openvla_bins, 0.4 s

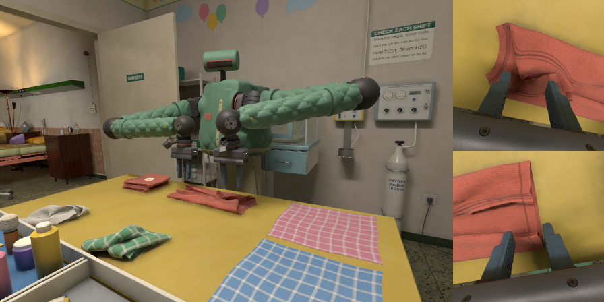R -180 104 970, -2 100 7, -87 -6 49, 36. L 19 109 791, 6 97 23, -88 -6 47, 44. Base. Camera 1143, -2 -99 -16

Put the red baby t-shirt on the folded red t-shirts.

141 126 144 103 127 143 82 78 130 142 151 133 116 88 128 128 128
